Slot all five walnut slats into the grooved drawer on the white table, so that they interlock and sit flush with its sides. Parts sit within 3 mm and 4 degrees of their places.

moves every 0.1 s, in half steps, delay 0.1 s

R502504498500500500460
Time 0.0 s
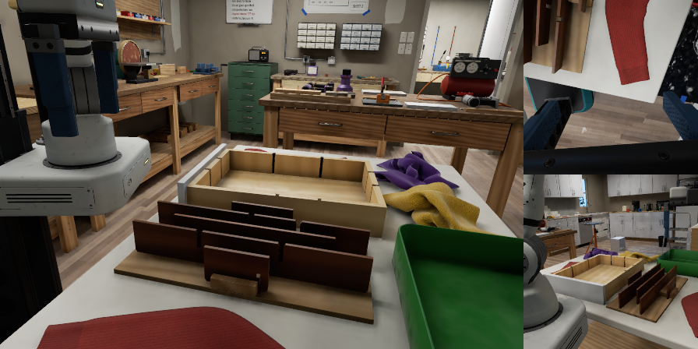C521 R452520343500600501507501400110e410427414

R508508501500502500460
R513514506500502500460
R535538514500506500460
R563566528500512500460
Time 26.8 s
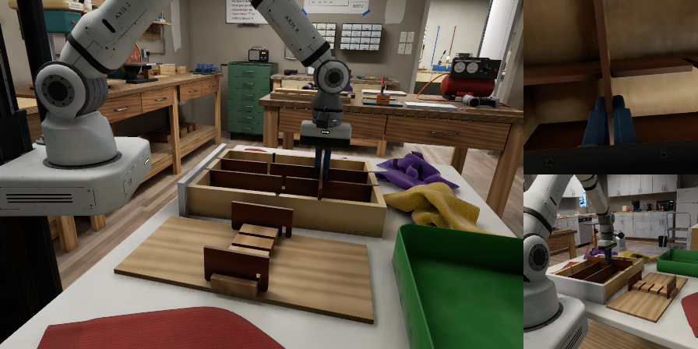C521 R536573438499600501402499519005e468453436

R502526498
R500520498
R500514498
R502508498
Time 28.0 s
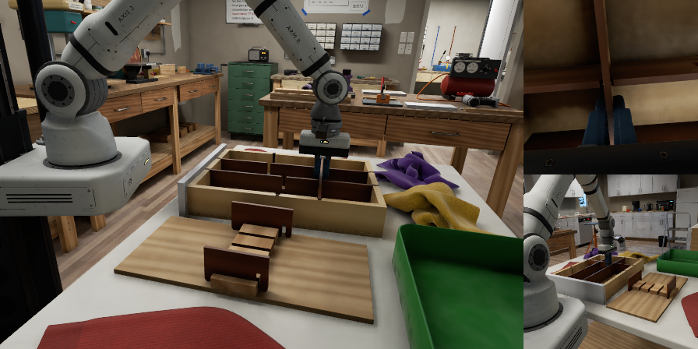C521 R536577438499600500402499519006e470454436

hold
hold
hold
hold
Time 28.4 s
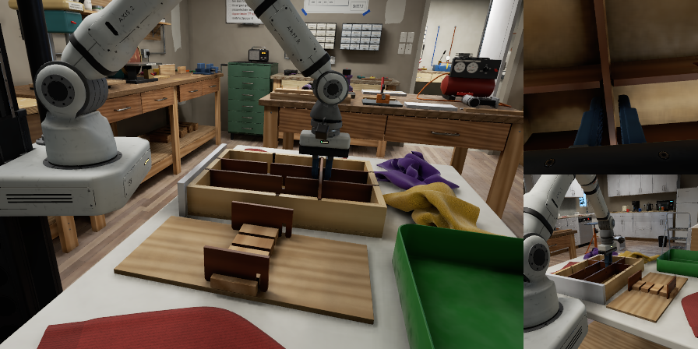C521 R536577438499600500402499519025e470455436

hold
R500502498
R500492498
R500478496
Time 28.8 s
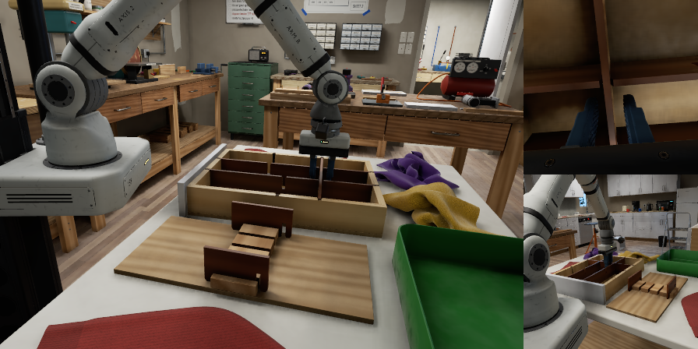C521 R536576438499600500402499519027e469454436

R499448492500496500500
R492422485500488500500
R472428462500464500500
R450458433500436500500
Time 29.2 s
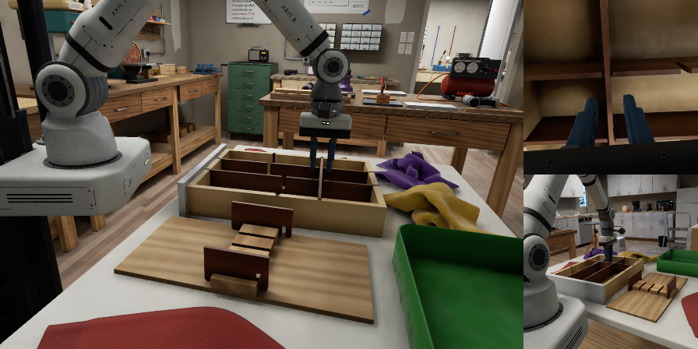C521 R533562434500600500400500506027e461446434

R432484411500416502500
R422498398500404502500
R418508393500396500500
R418516393500394500500
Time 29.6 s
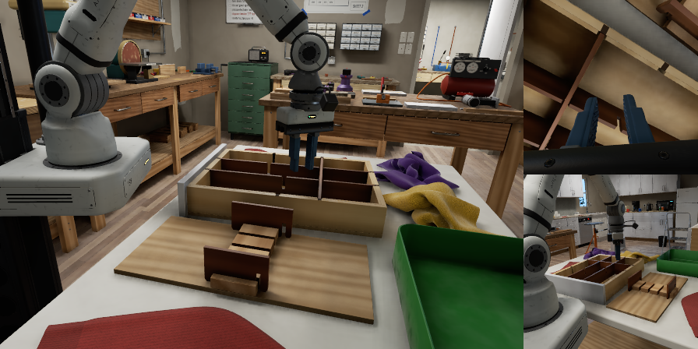C521 R517560414500600501419501442027e450439425

R422522400498400502500
R428526409498410502500
R450522433498436502500
R473516460500464502500
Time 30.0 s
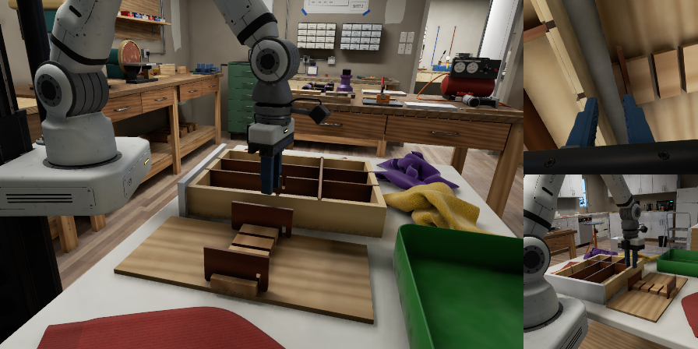C521 R502564395500600501469501405027e445438417

R490510483500484502500
hold
hold
hold
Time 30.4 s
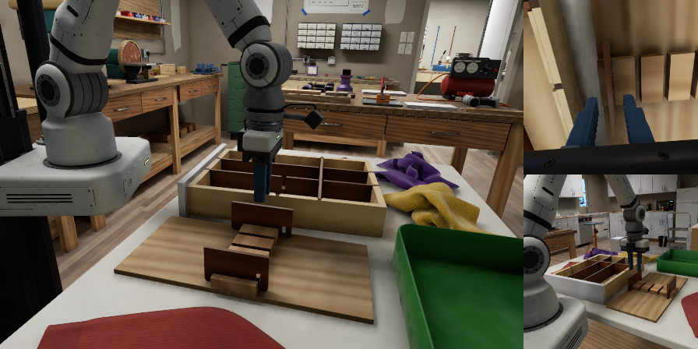C521 R500565394499600501476501403027e445438416

R504522498
R504540498
R502552498500500500500
R502552498500500500474
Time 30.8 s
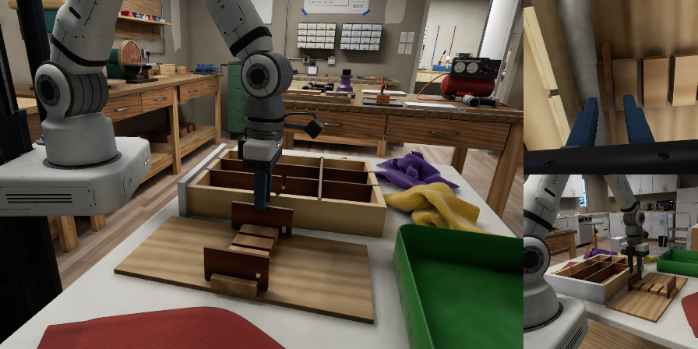C521 R501571394499600501476500403027e449441414

R502540498
R502524498
hold
hold
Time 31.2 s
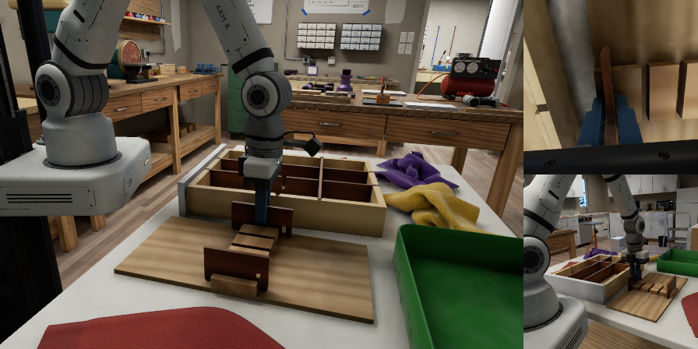C521 R501576394499600501476500403006e452443413

hold
hold
hold
R502492498
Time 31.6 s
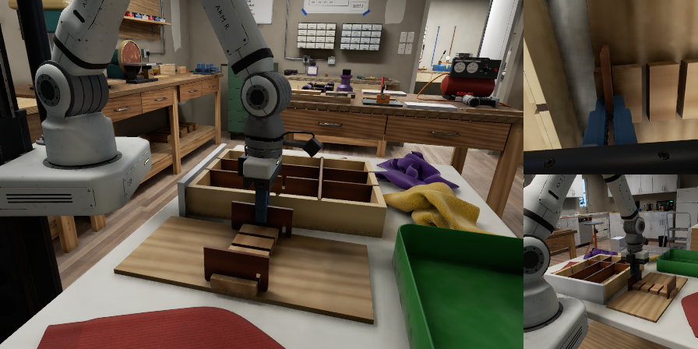C521 R501576394499600501476500403005e452443413

R502472498
R502436498
R502404498500496500500
R503400506500486500500
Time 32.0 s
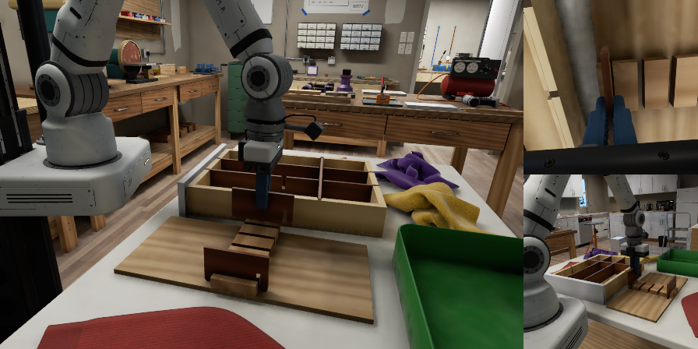C521 R501563394499600500477500403005e444437416

R508420515500472500500
R513456528500452500500
R517484538500434502500
R519500545500424502500
